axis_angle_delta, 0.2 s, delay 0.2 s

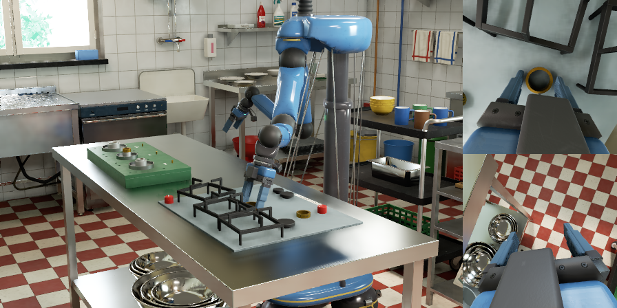R 396 -368 35, 51 -25 -82, -43 -90 0, 94. L 203 877 25, 25 24 -94, 70 -72 0, 65. Base. Camera 65 2862 650, 10 -97 -23, -99 -10 -1

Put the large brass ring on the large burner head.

left position: 0.0 0.0 0.1; gripper: 2.5
base: 0.0 0.0 0.0
